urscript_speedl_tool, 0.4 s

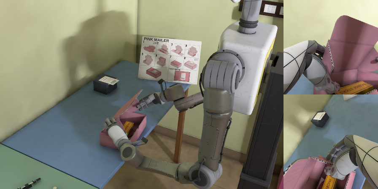R 14 919 1449, -87 44 -23, -3 41 91, 19, tips 15 32 134, 25 67 135, 7 68 135, -11 65 131. L -87 935 1262, -7 47 88, 67 67 -31, 79, tips 11 -5 134, 25 -100 135, 7 -100 135, -11 -100 131. Base. Camera 1051, 2 51 86, 100 -3 0

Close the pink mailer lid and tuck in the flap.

speedl(in_tool([-0.003, -0.005, -0.003, 0.00, 0.00, 0.00]), a=5) # right
rq_move(202) # right
set_thumb([0.000, -0.003, -0.001]) # right
set_index([0.001, 0.008, 0.000]) # right
set_middle([0.000, 0.004, 0.002]) # right
set_ring([0.000, 0.013, 0.000]) # right
speedl(in_tool([0.000, 0.000, 0.000, 0.00, 0.00, 0.00]), a=5) # left
rq_move(46) # left
set_thumb([-0.001, 0.007, -0.001]) # left
set_index([0.000, 0.000, 0.000]) # left
set_middle([0.000, 0.000, 0.000]) # left
set_ring([0.000, 0.000, 0.000]) # left
set_base([0.000, 0.000, 0.000])
